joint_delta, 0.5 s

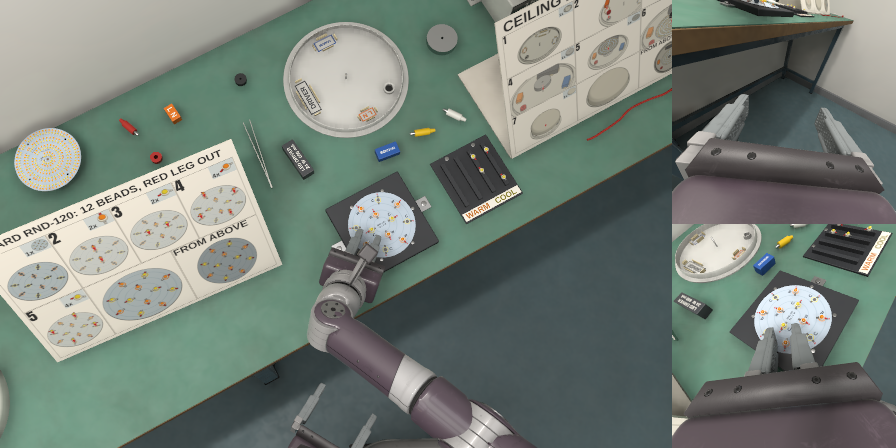R joints -50 48 51 9 124 -65 94, 567 162 832, 73 -29 -61, -37 -93 0, 22. L joints 70 45 49 122 -91 -70 143, 289 205 738, 82 -51 -26, -53 -85 2, 94. Torso joints 548. Base. Camera 238 216 2218, 25 0 -97, -2 -100 0

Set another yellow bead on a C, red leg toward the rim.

R530426557522497550466500 L499500500500501500499500 B500500500
